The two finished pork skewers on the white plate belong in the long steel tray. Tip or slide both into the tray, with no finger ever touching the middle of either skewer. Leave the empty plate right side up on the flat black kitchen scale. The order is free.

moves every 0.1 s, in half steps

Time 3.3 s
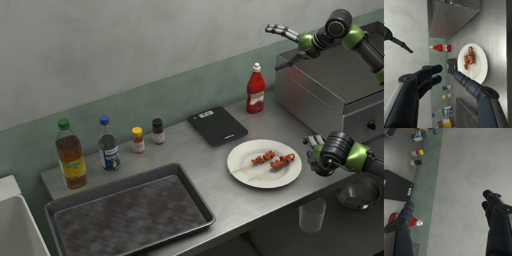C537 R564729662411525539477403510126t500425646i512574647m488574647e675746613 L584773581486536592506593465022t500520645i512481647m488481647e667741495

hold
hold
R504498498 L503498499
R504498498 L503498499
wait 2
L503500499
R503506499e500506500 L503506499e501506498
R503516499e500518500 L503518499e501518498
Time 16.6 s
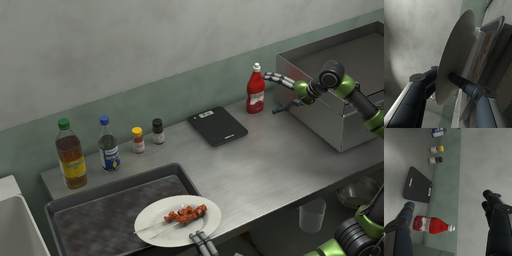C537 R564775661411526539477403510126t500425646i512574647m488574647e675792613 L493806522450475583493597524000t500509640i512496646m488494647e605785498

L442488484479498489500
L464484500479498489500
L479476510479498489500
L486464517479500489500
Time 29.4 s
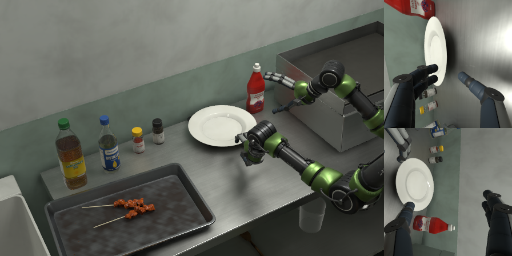C537 R564775662411526538477403510126t500425646i512574647m488574647e675792613 L537818639471549582516587454037t500528645i512473647m488473647e611783539

L521454438523500508500
L514466459
L509480479
hold
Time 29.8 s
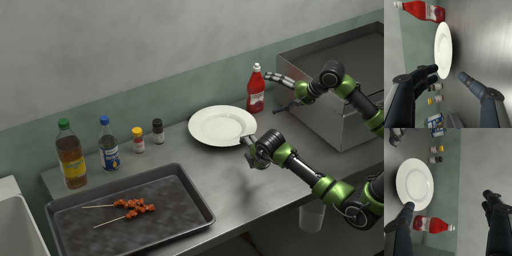C537 R564775661411525539477403510126t500425646i512574647m488574647e675792613 L540812631470539587513592463037t500528645i512473647m488473647e617787531

L502496497
hold
hold
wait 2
L499500497
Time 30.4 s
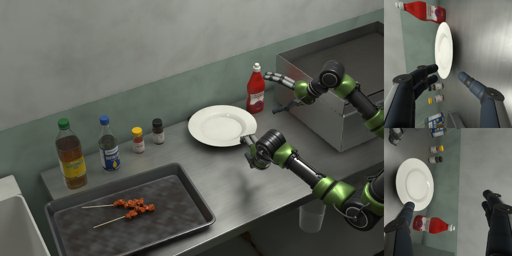C537 R564775662411526539477403510126t500425646i512574647m488574647e675792613 L540812631470539587513592463037t500528645i512473647m488473647e617787530

hold
hold
hold
hold
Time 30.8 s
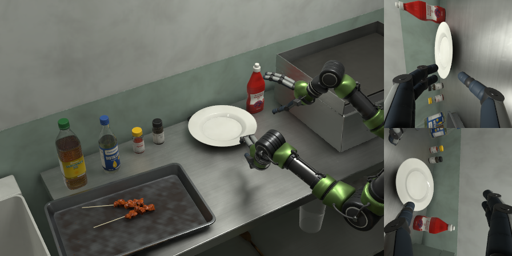C537 R564775662411526539477403510126t500425646i512574647m488574647e675792613 L540812631470539587513592463037t500528645i512473647m488473647e617787530

L502498497
hold
hold
hold
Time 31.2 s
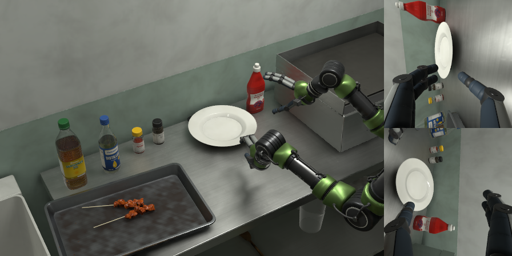C537 R564775662411526539477403510126t500425646i512574647m488574647e675792613 L540812631470539587513592463037t500528645i512473647m488473647e617787530

done
